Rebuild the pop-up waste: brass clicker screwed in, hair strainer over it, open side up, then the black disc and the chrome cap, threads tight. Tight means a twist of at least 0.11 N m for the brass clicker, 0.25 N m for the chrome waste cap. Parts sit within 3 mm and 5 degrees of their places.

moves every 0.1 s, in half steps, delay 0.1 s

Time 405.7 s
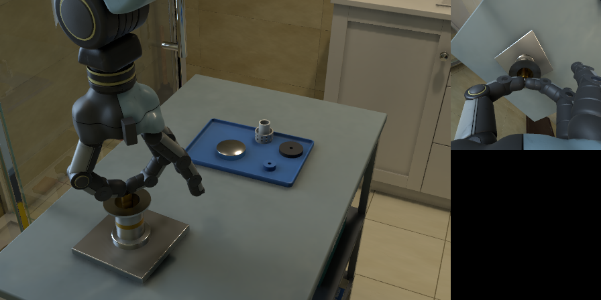C534 R466626409501600500598499518000t500487657i530596675m500508659r470595676e546488362

R496500502500576500500
R499500503501556502500t500509495i500499500m500484490
R499500503499532503500t500502499i500500499m500497498r500500499
R499500503498514501500t500499500i500501499m500500501r500500499
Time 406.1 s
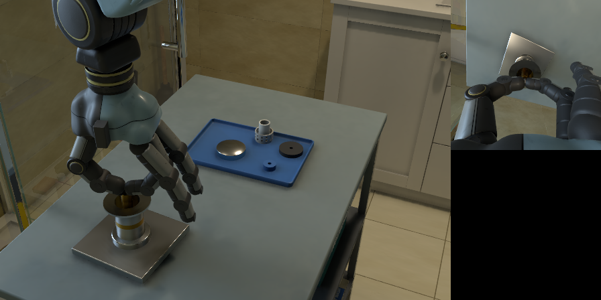C534 R465626409500600500599500483000t500486657i530594676m500508659r470594676e545491357

R500500504500504500500m500501500
Rt500499499
Rt500499499m500500499
Rt500496499i500502499m500503499r500502499
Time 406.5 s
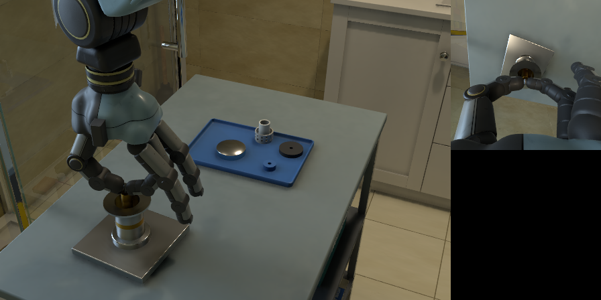C534 R465626409500600500598500481003t500484657i530596675m500511660r470595675e544491357

Rt500491500i500512494m500510499r500515493
Rt500491501i500516491m500513500r500517491
Rt500494501i500520488m500508501r500520488
R500500500500476500500t500498501r500516489
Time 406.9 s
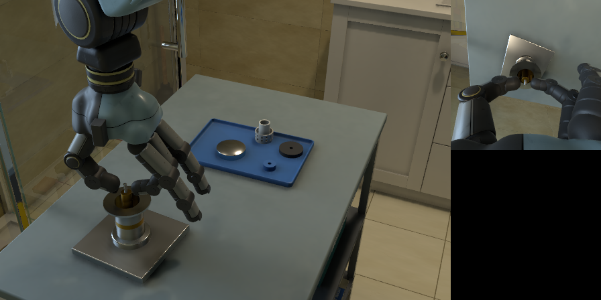C534 R465626409500600500598500481022t500476657i530612667m500522659r470612667e544491357

R500500500500444500500i500511492
R501500502500422500500i500507494r500506495
R501500502499410498500r500503497
R501500502499406498500i500503497
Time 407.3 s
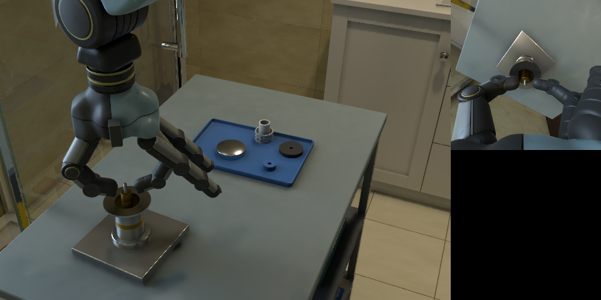C534 R465626410500600500594500533023t500476658i530623658m500522660r470623658e546488363

R499498503500404500500
R501498502498404501500r500501499
R500500500498402501500
R498500501499400498500
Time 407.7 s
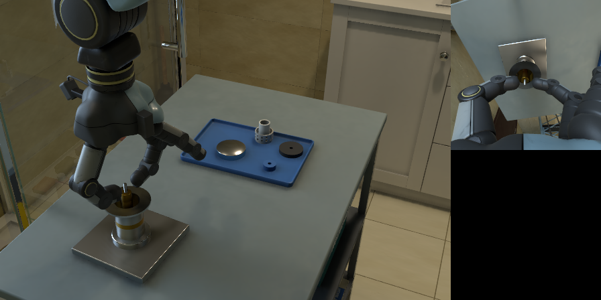C534 R465626410500600500548500588023t500476658i530624657m500522660r470624657e548484373

R498500501500400500500
R497500499500400500500
R500498500500400500500
R499498498499400498500
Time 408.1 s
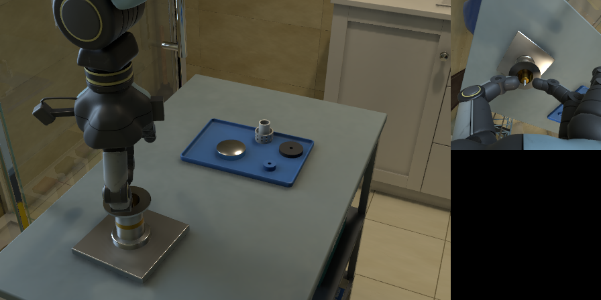C534 R465626410500600501475499597023t500476658i530624657m500522660r470624657e549483383

R499500498497400499500
R498500501497400499500
R500500500498400501500
R499500498500400500500
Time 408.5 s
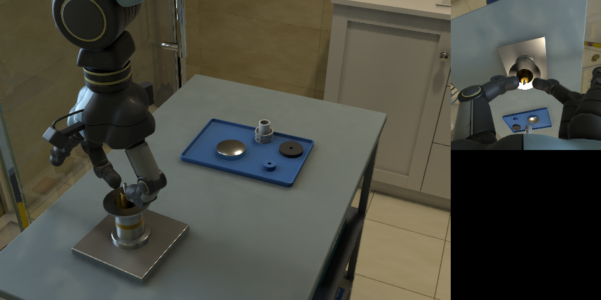C534 R464626410500600500411500545023t500476658i530624657m500522660r470624657e551482393

R499500498500402500500
R499500498500402500500
R502498499499400498500
R502498499499400498500
